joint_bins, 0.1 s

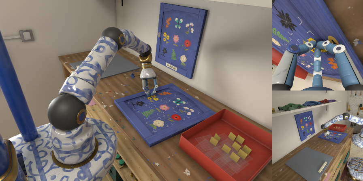R joints -34 58 -10 63 -10 78 17, 558 179 33, -12 -43 -90, 96 19 -22, 5, tips 0 -12 147, 7 2 145, -10 6 147. Torso joints 493. Base. Camera -29 -462 593, 51 68 -53, 81 -59 3

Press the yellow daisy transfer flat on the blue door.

129 129 128 126 128 129 127 34 128 128 128 129 129 128 128 128 128 128 128 128 128
